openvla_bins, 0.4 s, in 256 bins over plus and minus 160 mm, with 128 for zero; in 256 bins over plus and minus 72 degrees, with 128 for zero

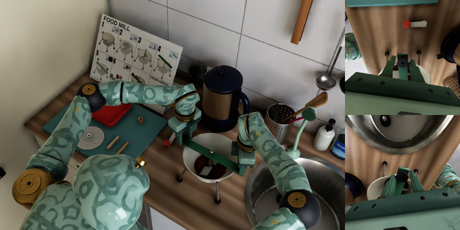R 229 169 1214, 0 65 76, -9 76 -65, 37. L 42 79 1295, 1 65 76, 75 -51 42, 37. Base. Camera 1186, -1 -65 -76

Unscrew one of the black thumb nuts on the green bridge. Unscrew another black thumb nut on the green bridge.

128 128 128 128 187 197 86 129 128 128 128 187 197 86 128 128 128
